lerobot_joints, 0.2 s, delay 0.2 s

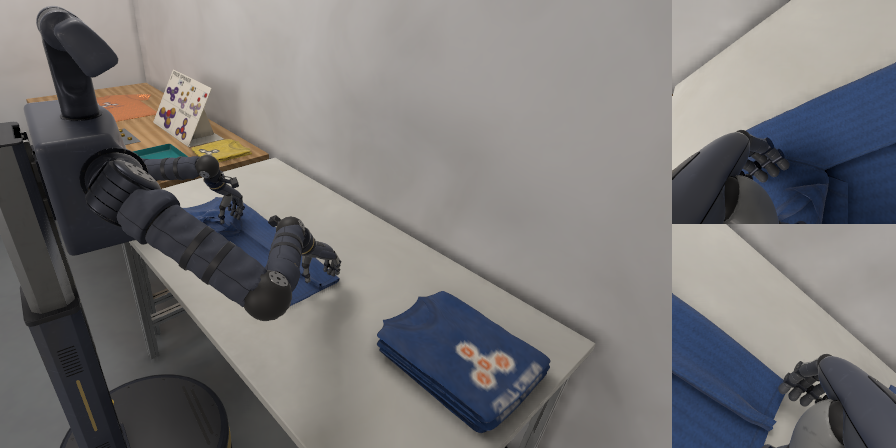R joints 48 49 -73 107 28 -61 59, 533 -188 57, 0 0 -100, 99 13 0, 56, tips 14 11 125, 21 83 125, 4 83 125, -12 83 122, -27 86 109. L joints 15 42 -35 118 21 -91 65, 443 241 46, -19 -8 -98, -90 -37 21, 57, tips 15 -11 124, 21 -83 125, 4 -83 125, -13 -84 122, -28 -85 109. Torso joints 751. Base. Camera -37 -1074 876, 49 70 -52, 83 -55 5
{"right_j1.pos": 47.8, "right_j2.pos": 48.7, "right_j3.pos": -73.1, "right_j4.pos": 107.1, "right_j5.pos": 27.9, "right_j6.pos": -60.5, "right_j7.pos": 59.2, "right_grip.pos": 59, "right_thumb_x.pos": 14.5, "right_thumb_y.pos": 11.3, "right_thumb_z.pos": 124.8, "right_index_x.pos": 21.2, "right_index_y.pos": 82.6, "right_index_z.pos": 125.3, "right_middle_x.pos": 3.7, "right_middle_y.pos": 82.7, "right_middle_z.pos": 125.5, "right_ring_x.pos": -12.5, "right_ring_y.pos": 83.1, "right_ring_z.pos": 121.6, "right_little_x.pos": -27.3, "right_little_y.pos": 85.7, "right_little_z.pos": 109.5, "left_j1.pos": 15.3, "left_j2.pos": 42.1, "left_j3.pos": -35.3, "left_j4.pos": 117.8, "left_j5.pos": 20.8, "left_j6.pos": -91.0, "left_j7.pos": 64.8, "left_grip.pos": 60, "left_thumb_x.pos": 15.1, "left_thumb_y.pos": -10.5, "left_thumb_z.pos": 124.5, "left_index_x.pos": 20.9, "left_index_y.pos": -82.8, "left_index_z.pos": 125.5, "left_middle_x.pos": 3.8, "left_middle_y.pos": -83.1, "left_middle_z.pos": 125.2, "left_ring_x.pos": -12.7, "left_ring_y.pos": -83.6, "left_ring_z.pos": 121.9, "left_little_x.pos": -27.6, "left_little_y.pos": -85.4, "left_little_z.pos": 109.2, "t1.pos": 751.4, "forward.pos": 0.0, "left.pos": 0.0, "turn_left.pos": 0.0}

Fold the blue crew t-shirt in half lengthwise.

{"right_j1.pos": 47.8, "right_j2.pos": 48.7, "right_j3.pos": -73.1, "right_j4.pos": 107.1, "right_j5.pos": 27.9, "right_j6.pos": -60.5, "right_j7.pos": 59.1, "right_grip.pos": 59, "right_thumb_x.pos": 14.5, "right_thumb_y.pos": 11.1, "right_thumb_z.pos": 124.8, "right_index_x.pos": 21.1, "right_index_y.pos": 82.8, "right_index_z.pos": 125.3, "right_middle_x.pos": 3.8, "right_middle_y.pos": 82.9, "right_middle_z.pos": 125.5, "right_ring_x.pos": -12.4, "right_ring_y.pos": 83.3, "right_ring_z.pos": 121.6, "right_little_x.pos": -27.0, "right_little_y.pos": 85.9, "right_little_z.pos": 108.7, "left_j1.pos": 13.4, "left_j2.pos": 41.6, "left_j3.pos": -35.7, "left_j4.pos": 118.9, "left_j5.pos": 20.3, "left_j6.pos": -91.2, "left_j7.pos": 65.9, "left_grip.pos": 60, "left_thumb_x.pos": 15.0, "left_thumb_y.pos": -10.0, "left_thumb_z.pos": 124.7, "left_index_x.pos": 21.0, "left_index_y.pos": -83.3, "left_index_z.pos": 125.6, "left_middle_x.pos": 3.8, "left_middle_y.pos": -83.0, "left_middle_z.pos": 125.1, "left_ring_x.pos": -12.7, "left_ring_y.pos": -83.8, "left_ring_z.pos": 121.9, "left_little_x.pos": -27.5, "left_little_y.pos": -85.4, "left_little_z.pos": 109.2, "t1.pos": 751.4, "forward.pos": 0.1, "left.pos": 0.0, "turn_left.pos": 0.0}
